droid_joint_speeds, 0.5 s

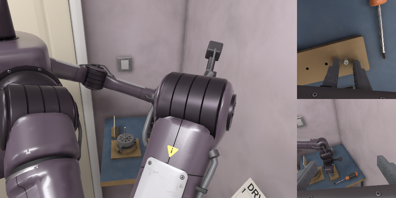R joints -14 55 56 140 -69 15 -92, 427 -247 504, 70 63 -33, 66 -75 -3, 110. L joints 67 7 -90 38 -69 -12 -109, 576 92 38, 0 0 -100, -74 -67 0, 24. Torso joints 922. Base. Camera 48 -554 707, 54 73 -42, 81 -59 1

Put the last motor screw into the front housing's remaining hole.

[0.00, 0.00, 0.00, 0.00, 0.00, 0.00, 0.00, 0.00, 0.00, 0.00, 0.00, 0.00, 0.00, 0.00, 0.00, 0.94, 0.000, 0.000, 0.000, 0.000]
